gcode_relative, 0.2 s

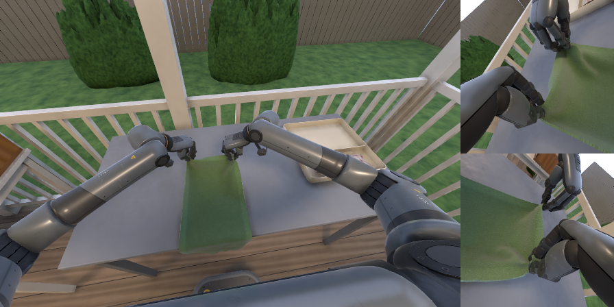R 562 -81 928, 8 1 -100, 29 96 3, 1, tips 15 37 124, 24 53 126, 6 56 125, -13 47 121. L 575 94 940, 8 -3 -100, -66 75 -7, 0, tips 16 -41 123, 24 -55 125, 6 -54 126, -13 -47 121. Base. Head -8 50. Camera 126 -11 1477, 64 -9 -77, -14 -99 0

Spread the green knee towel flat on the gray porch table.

T1 G91 G1 X33.3 Y0.5 Z-30.8 A0.1 B-2.4 C-0.5 S0.0
T2 G91 G1 X34.3 Y-0.6 Z-32.4 A-0.4 B-2.0 C5.1 S0.0
